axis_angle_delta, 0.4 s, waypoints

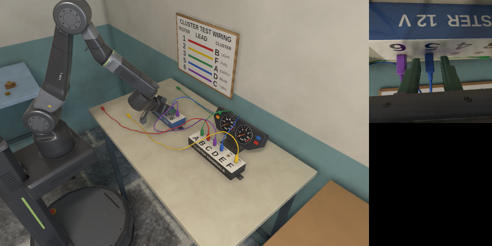R 532 -249 66, 77 0 -64, 0 100 0, 28. Base. Camera -137 -973 761, 57 54 -62, 68 -74 -2

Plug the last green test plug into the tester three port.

position: -2.4 0.3 2.1; rotation: -0.80 0.42 0.44 0.4
base: 0.0 0.0 0.0
